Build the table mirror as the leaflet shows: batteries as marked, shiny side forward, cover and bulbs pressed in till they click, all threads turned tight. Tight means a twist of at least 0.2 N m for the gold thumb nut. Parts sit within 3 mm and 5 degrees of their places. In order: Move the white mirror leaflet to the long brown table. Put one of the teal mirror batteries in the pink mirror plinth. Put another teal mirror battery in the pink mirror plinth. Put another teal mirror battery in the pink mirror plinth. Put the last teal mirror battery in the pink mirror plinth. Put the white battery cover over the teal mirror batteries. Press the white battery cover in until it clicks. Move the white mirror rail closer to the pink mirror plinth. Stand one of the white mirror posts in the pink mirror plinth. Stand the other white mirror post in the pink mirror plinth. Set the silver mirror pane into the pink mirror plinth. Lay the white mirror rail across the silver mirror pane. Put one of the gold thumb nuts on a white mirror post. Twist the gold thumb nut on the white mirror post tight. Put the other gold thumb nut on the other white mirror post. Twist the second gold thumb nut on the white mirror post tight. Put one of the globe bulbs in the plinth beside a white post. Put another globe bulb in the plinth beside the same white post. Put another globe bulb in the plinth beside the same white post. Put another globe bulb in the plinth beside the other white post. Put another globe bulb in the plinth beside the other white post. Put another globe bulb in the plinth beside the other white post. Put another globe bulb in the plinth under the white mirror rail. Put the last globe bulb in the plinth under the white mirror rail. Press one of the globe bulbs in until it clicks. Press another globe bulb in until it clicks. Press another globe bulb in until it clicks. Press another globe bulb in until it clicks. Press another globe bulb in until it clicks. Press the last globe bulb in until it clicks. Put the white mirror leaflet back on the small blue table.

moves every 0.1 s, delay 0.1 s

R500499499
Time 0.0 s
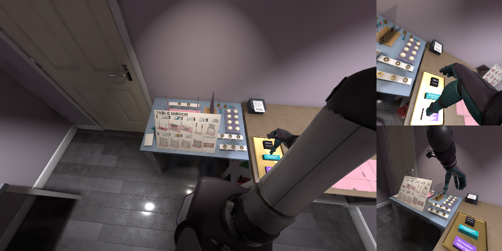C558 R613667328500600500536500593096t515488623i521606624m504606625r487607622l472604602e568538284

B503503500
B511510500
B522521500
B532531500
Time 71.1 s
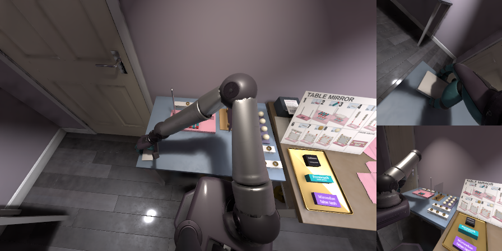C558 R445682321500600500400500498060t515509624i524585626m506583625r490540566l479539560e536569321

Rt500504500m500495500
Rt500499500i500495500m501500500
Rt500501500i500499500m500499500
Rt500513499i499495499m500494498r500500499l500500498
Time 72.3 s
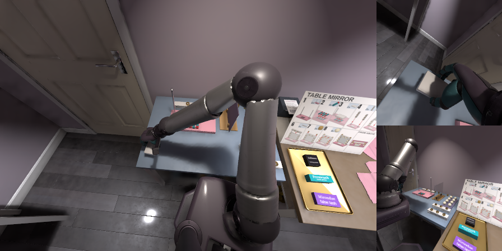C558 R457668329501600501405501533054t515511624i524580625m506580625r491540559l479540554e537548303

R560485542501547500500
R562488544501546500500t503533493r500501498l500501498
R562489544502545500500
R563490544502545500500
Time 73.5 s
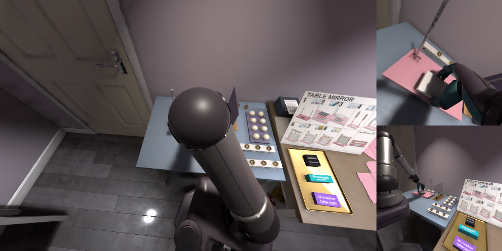C558 R506671364500600500508500600054t515511625i524580625m506580625r490543556l478541551e504549284

R502507500
hold
hold
hold
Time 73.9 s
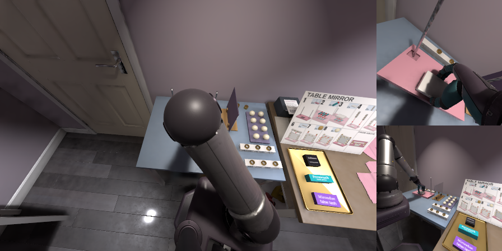C558 R507673365500600500509500600054t515511625i524580625m506580625r490543556l478541551e503550285

R502500500501501501500
R502501502501501502500
R502503501501501504500
R502504501500500504500
R501504499500500503500
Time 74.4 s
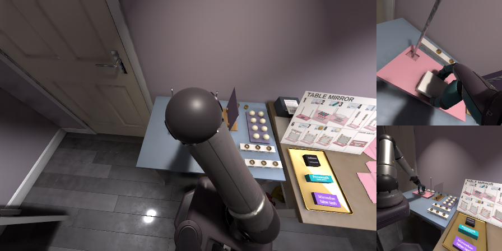C558 R507674365497600501510500600054t515511625i524580625m506580625r490543556l478541551e506550288

R501503499
R501502499
R502500499
R503499499
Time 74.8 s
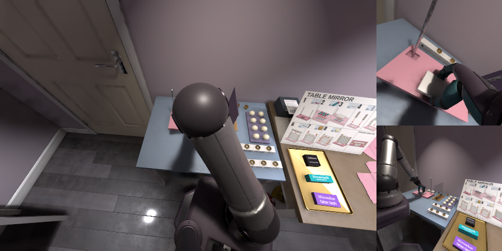C558 R507675365496600500510500600054t515511625i524580625m506580625r490543556l478541551e507550289

R503499499
R502500499500500499500
R501501499500500497500
R500502499500500496500
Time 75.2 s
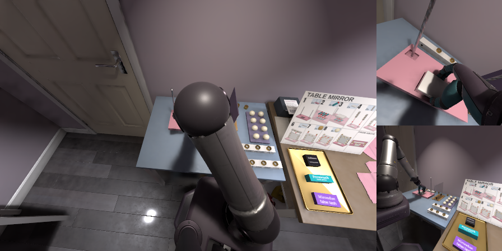C558 R508675365496600500510500600054t515511625i524580625m506580625r490543556l478541551e506550289

R499502499500500496500
hold
Rt502526496i498487499m500487498
Rt501509500i499496500m500496500
